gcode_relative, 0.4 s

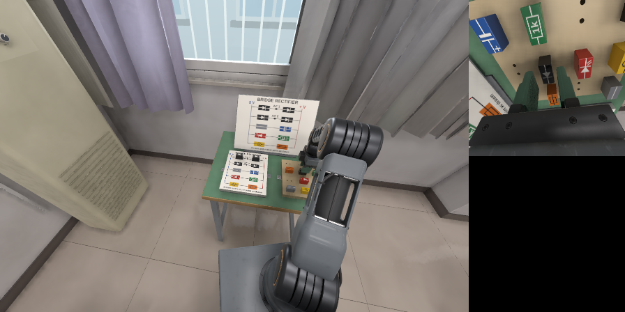R 500 -237 892, 0 0 -100, -96 27 0, 30. Base. Camera 19 158 1529, 68 -7 -73, -10 -99 0

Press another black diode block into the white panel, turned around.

G91 G1 X0.8 Y0.6 Z-19.4
